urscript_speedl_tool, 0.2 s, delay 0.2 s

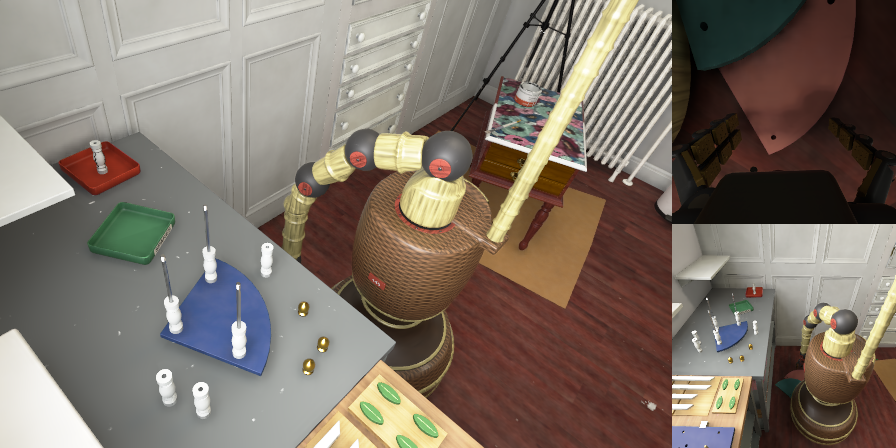R 14 1605 1132, 0 100 1, -100 0 -3, 132. Base. Camera 1628, 10 70 71, 99 -14 0

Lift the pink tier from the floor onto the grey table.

speedl(in_tool([0.018, 0.002, 0.024, 0.02, 0.01, -0.04]), a=5)
rq_move(0)
set_base([0.000, 0.000, 0.00])
